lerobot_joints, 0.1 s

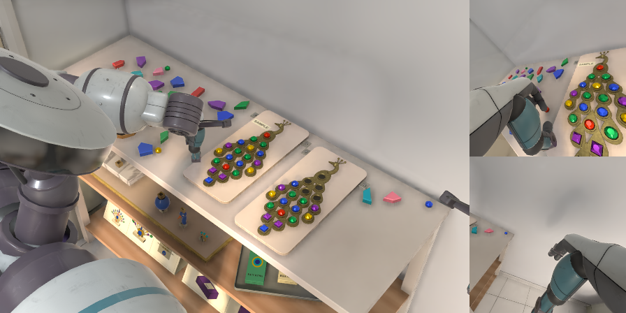R joints -22 112 44 113 73 -52 51, 719 -381 264, 0 0 -100, 100 0 0, 119, tips 21 -14 152, 30 130 154, 6 130 155. L joints 73 66 -64 123 33 -99 108, 616 385 45, 0 0 -100, -55 -84 0, 14, tips 24 -34 133, 26 -83 135, 9 -54 93. Torso joints 447. Base. Camera 2 -543 1083, 45 56 -69, 77 -64 -1
{"right_j1.pos": -22.0, "right_j2.pos": 112.4, "right_j3.pos": 44.5, "right_j4.pos": 113.1, "right_j5.pos": 72.8, "right_j6.pos": -51.7, "right_j7.pos": 50.8, "right_grip.pos": 100, "right_thumb_x.pos": 21.3, "right_thumb_y.pos": -13.5, "right_thumb_z.pos": 151.9, "right_index_x.pos": 30.0, "right_index_y.pos": 129.6, "right_index_z.pos": 153.6, "right_middle_x.pos": 5.7, "right_middle_y.pos": 130.2, "right_middle_z.pos": 154.5, "left_j1.pos": 73.0, "left_j2.pos": 65.7, "left_j3.pos": -63.9, "left_j4.pos": 122.6, "left_j5.pos": 33.4, "left_j6.pos": -99.3, "left_j7.pos": 108.3, "left_grip.pos": 12, "left_thumb_x.pos": 24.0, "left_thumb_y.pos": -33.9, "left_thumb_z.pos": 133.4, "left_index_x.pos": 25.6, "left_index_y.pos": -82.9, "left_index_z.pos": 135.2, "left_middle_x.pos": 8.8, "left_middle_y.pos": -54.1, "left_middle_z.pos": 93.0, "t1.pos": 446.6, "forward.pos": 0.0, "left.pos": 0.0, "turn_left.pos": 0.0}

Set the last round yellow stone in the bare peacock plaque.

{"right_j1.pos": -22.0, "right_j2.pos": 112.4, "right_j3.pos": 44.4, "right_j4.pos": 113.1, "right_j5.pos": 72.8, "right_j6.pos": -51.7, "right_j7.pos": 50.9, "right_grip.pos": 100, "right_thumb_x.pos": 21.2, "right_thumb_y.pos": -13.5, "right_thumb_z.pos": 151.9, "right_index_x.pos": 30.0, "right_index_y.pos": 129.5, "right_index_z.pos": 153.6, "right_middle_x.pos": 5.7, "right_middle_y.pos": 130.2, "right_middle_z.pos": 154.5, "left_j1.pos": 70.4, "left_j2.pos": 69.6, "left_j3.pos": -61.8, "left_j4.pos": 122.9, "left_j5.pos": 35.8, "left_j6.pos": -101.4, "left_j7.pos": 114.2, "left_grip.pos": 12, "left_thumb_x.pos": 23.8, "left_thumb_y.pos": -34.2, "left_thumb_z.pos": 133.6, "left_index_x.pos": 25.5, "left_index_y.pos": -82.9, "left_index_z.pos": 135.2, "left_middle_x.pos": 8.8, "left_middle_y.pos": -54.2, "left_middle_z.pos": 92.4, "t1.pos": 446.6, "forward.pos": 0.0, "left.pos": 0.0, "turn_left.pos": 0.0}
